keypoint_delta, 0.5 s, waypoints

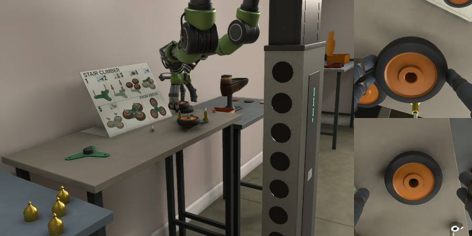R 20 344 1726, 1 100 0, 76 0 65, 119, tips 0 -69 146, 12 68 147, -12 67 147. L -4 312 1518, 0 100 -1, 33 1 94, 86, tips 0 50 145, 12 -53 147, -12 -54 147. Base. Camera 398, -1 24 97, 100 4 0

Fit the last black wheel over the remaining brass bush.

R500530500512501511487501490t500508500i500492500m500490500 L500538499494499487504500514t500486499i500512500m500511500 B500500500
